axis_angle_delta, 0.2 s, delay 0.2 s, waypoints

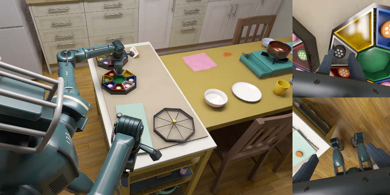R 352 21 254, 0 0 -100, 0 -100 0, 110. L 102 767 53, -4 20 -98, 24 -95 -20, 33. Base. Camera 438 -337 937, -10 71 -70, 98 18 5

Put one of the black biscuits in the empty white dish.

right position: 0.0 0.0 0.0
left position: 0.0 0.0 0.5; rotation: -0.56 -0.07 -0.82 0.4
base: 0.0 0.0 0.0
